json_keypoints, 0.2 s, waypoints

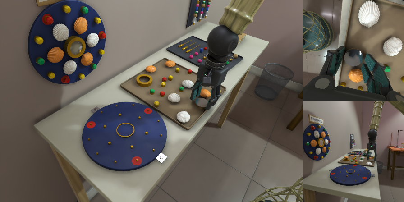R 610 -168 37, 0 1 -100, 91 -42 -1, 57. Base. Camera 630 418 523, 21 -70 -69, -93 -35 6
{"arm": {"points": [610.4, -169.4, 156.9, 574.9, -152.2, 37.1, 645.2, -184.7, 36.7]}, "base": [0.0, 0.0, 0.000]}

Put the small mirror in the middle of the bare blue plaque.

{"arm": {"points": [610.8, -169.7, 153.0, 575.6, -152.5, 33.2, 645.9, -185.0, 32.8]}, "base": [0.1, 0.0, 0.000]}
